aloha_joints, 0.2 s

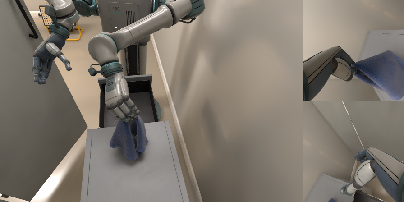R joints 165 42 27 132 51 66 -13, 553 -181 1029, 76 42 -50, 28 -90 -32, 93, tips 15 -10 122, 21 103 119, 4 105 123, -13 105 119, -28 101 98. L joints 119 17 63 84 -90 -93 85, 669 86 977, 19 53 -83, -98 7 -17, 0, tips 15 -47 118, 18 -62 122, 3 -57 122, -12 -54 120, -27 -56 107. Torso joints 710. Camera 955 150 1419, -62 1 -78, -4 100 5
[2.072, 0.296, 1.096, 1.460, -1.571, -1.617, 1.488, 0.00, 0.015, -0.047, 0.118, 0.018, -0.062, 0.122, 0.003, -0.057, 0.122, -0.012, -0.054, 0.120, -0.027, -0.056, 0.107, 2.887, 0.737, 0.477, 2.298, 0.884, 1.160, -0.231, 1.00, 0.015, -0.010, 0.122, 0.021, 0.103, 0.119, 0.004, 0.105, 0.123, -0.013, 0.105, 0.119, -0.028, 0.101, 0.098, 0.710]

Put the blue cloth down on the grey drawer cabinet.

[1.955, 0.262, 1.057, 1.350, -1.720, -1.483, 1.444, 0.01, 0.020, -0.070, 0.104, 0.020, -0.040, 0.115, 0.004, -0.048, 0.118, -0.012, -0.054, 0.120, -0.027, -0.056, 0.107, 2.885, 0.738, 0.475, 2.300, 0.879, 1.159, -0.227, 1.00, 0.015, -0.010, 0.122, 0.021, 0.103, 0.119, 0.004, 0.105, 0.123, -0.013, 0.105, 0.119, -0.028, 0.101, 0.098, 0.711]
